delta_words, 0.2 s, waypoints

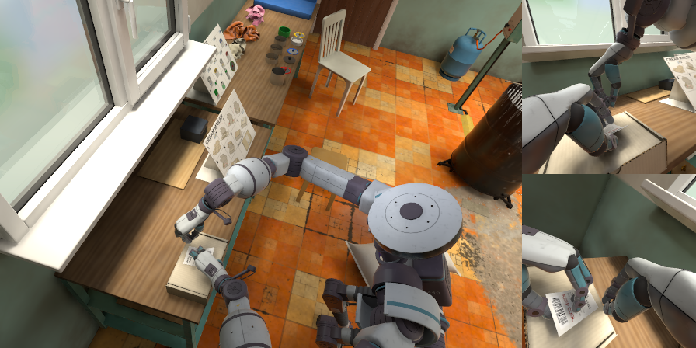R -118 1184 627, 0 100 1, -92 0 -40, 0, tips 20 50 153, 30 64 155, 6 63 154. L -50 1213 567, -14 80 59, 83 42 -37, 25, tips 22 -35 153, 30 -81 155, 6 -81 154. Base. Camera 1328, 10 77 63, 99 -13 0

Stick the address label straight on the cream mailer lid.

R left 1 up 1 near 2 tipnear 1 ccw 7 open 1t501501499i500498499m500500500 L right 1 near 1 tipnear 2 ccw 6 tipleft 4 close 1t500500500i501500500 B500500500
